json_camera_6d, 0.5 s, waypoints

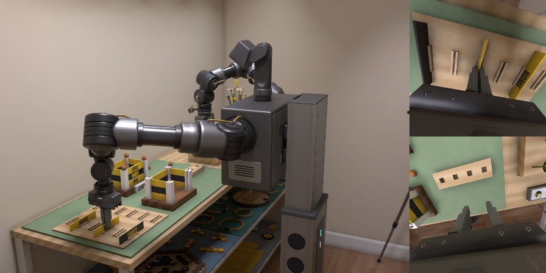R 1 14 2074, 2 97 25, 46 -23 86, 37. L -350 312 1553, 1 97 25, -89 -11 45, 3. Base. Camera 727, -2 -97 -25
{"right": {"position": [0.001, 0.014, 2.074], "rotation": [-0.888, -0.103, 0.448, 0.459, -0.233, 0.857], "gripper": 0.037}, "left": {"position": [-0.350, 0.312, 1.553], "rotation": [-0.461, 0.230, -0.857, -0.888, -0.108, 0.448], "gripper": 0.003}, "base": [0.000, 0.000, 0.000]}

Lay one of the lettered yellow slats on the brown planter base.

{"right": {"position": [0.001, 0.013, 2.074], "rotation": [-0.888, -0.103, 0.448, 0.459, -0.233, 0.857], "gripper": 0.037}, "left": {"position": [-0.292, 0.204, 1.590], "rotation": [-0.460, 0.233, -0.857, -0.888, -0.105, 0.449], "gripper": 0.000}, "base": [0.000, 0.000, 0.001]}
